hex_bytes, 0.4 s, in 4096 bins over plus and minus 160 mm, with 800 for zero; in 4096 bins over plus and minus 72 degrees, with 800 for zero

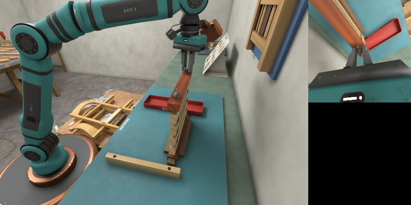R 121 212 573, 0 100 0, -73 0 68, 18. Camera 1270, -2 54 84, 100 4 0

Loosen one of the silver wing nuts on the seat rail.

7FF8047FE7FF8012F6FFF
